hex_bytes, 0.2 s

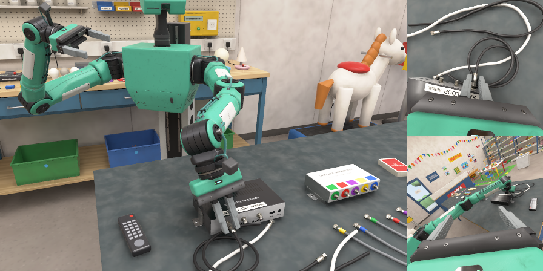R -332 114 955, 94 19 -29, -34 31 -89, 110. L 65 451 538, 32 89 -32, -91 21 -35, 17. Camera 492, 1 40 92, 100 -1 0

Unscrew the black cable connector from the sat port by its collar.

8017F58057FF8008000007F37E180352A7586E7D97
